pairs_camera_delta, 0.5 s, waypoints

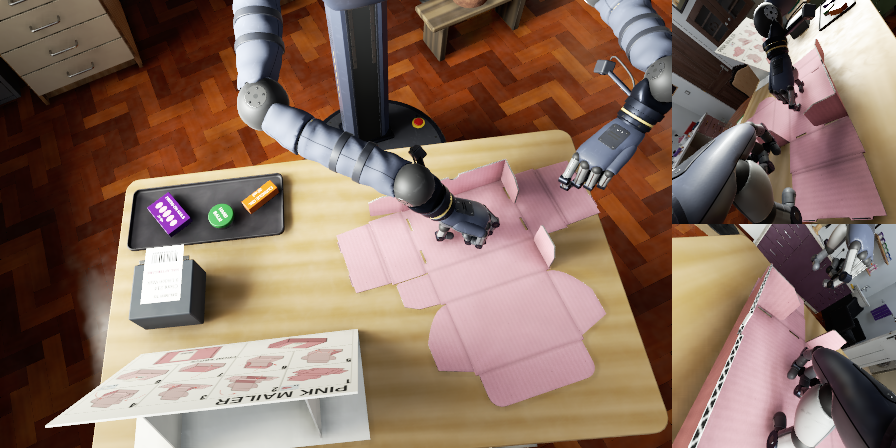R 260 28 1015, 13 60 79, 99 -9 -9, 29, tips 15 17 107, 16 77 107, 6 44 74, -10 40 66, -21 39 59. L 462 -82 959, 6 58 81, 82 -49 29, 29, tips 15 -16 107, 16 -77 108, 6 -43 74, -10 -40 66, -21 -39 59. Camera 943, -10 -44 -89

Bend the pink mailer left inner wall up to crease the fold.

R: position x=+0 y=+10 z=+22 rotation rx=+0.5 ry=-1.0 rz=+0.2 grip=-1 thumb thumb_x=+2 thumb_y=+1 thumb_z=+2 index index_x=+0 index_y=+1 index_z=+2 middle middle_x=+0 middle_y=+0 middle_z=+0 ring ring_x=+0 ring_y=+0 ring_z=+0 little little_x=+0 little_y=+0 little_z=+0 | L: position x=+26 y=+6 z=+81 rotation rx=+6.6 ry=-1.7 rz=+0.6 grip=-1 thumb thumb_x=+0 thumb_y=+0 thumb_z=+0 index index_x=+0 index_y=+0 index_z=+0 middle middle_x=+0 middle_y=+0 middle_z=+0 ring ring_x=+0 ring_y=+0 ring_z=+0 little little_x=+0 little_y=+0 little_z=+0
